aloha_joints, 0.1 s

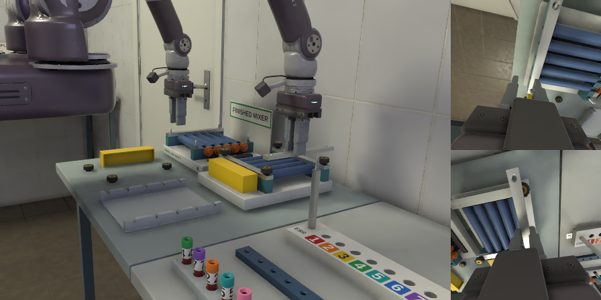R joints 1 56 0 92 -1 32 0, 518 -197 114, 0 -1 -100, 1 -100 1, 17. L joints 11 26 53 73 0 29 -11, 447 265 102, 0 0 -100, 1 -100 0, 32. Torso joints 831. Base. Camera -79 -873 339, 51 82 -25, 86 -52 3
[0.195, 0.445, 0.919, 1.271, -0.003, 0.504, -0.183, 0.34, 0.012, 0.981, 0.007, 1.600, -0.023, 0.550, 0.001, 0.18, 0.831, 0.000, 0.000, 0.000]

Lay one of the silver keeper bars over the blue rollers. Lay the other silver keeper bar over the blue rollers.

[0.203, 0.438, 0.927, 1.282, -0.008, 0.495, -0.187, 0.34, -0.124, 0.950, 0.017, 1.617, -0.010, 0.559, 0.124, 0.00, 0.831, 0.000, 0.000, 0.000]
